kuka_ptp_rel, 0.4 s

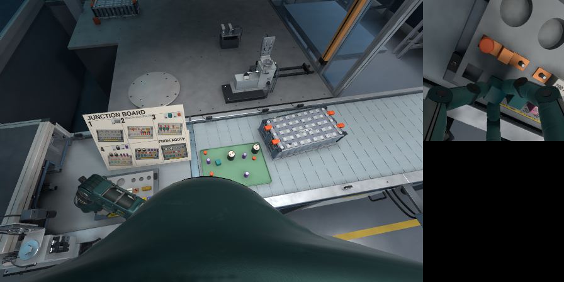R joints -61 18 79 23 -64 143, 270 424 66, 0 0 -100, 8 -100 0, 21, tips 0 -16 151, 18 10 152, -17 10 152. Torso joints 827. Base. Camera 96 -5 855, 50 -4 -87, -8 -100 0

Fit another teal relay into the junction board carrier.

PTP_REL {A1 0.01, A2 -0.12, A3 -0.84, A4 0.18, A5 0.87, A6 -0.43}
GRIP(6.5)
SET_index({index_x 0.0, index_y 0.0, index_z -0.9})
